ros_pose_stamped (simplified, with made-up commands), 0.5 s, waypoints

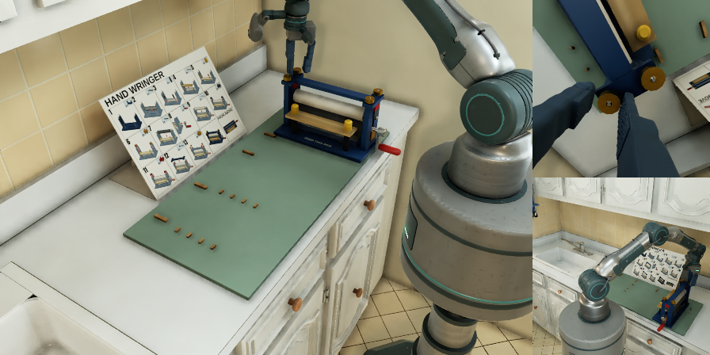R 535 -489 198, 5 2 -100, 92 38 5, 33. Base. Camera 290 936 852, 18 -78 -60, -98 -22 -2
pose: {position: {x: 0.5354, y: -0.4885, z: 0.1976}, orientation: {x: 0.557, y: 0.830, z: 0.019, w: 0.015}}
gripper: {position: 0.0331}
base: {forward: 0.0000, left: 0.0000, turn_left: 0.000}

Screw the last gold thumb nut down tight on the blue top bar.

pose: {position: {x: 0.5220, y: -0.4791, z: 0.1981}, orientation: {x: 0.030, y: 0.999, z: 0.026, w: 0.003}}
base: {forward: 0.0002, left: 0.0001, turn_left: 0.000}
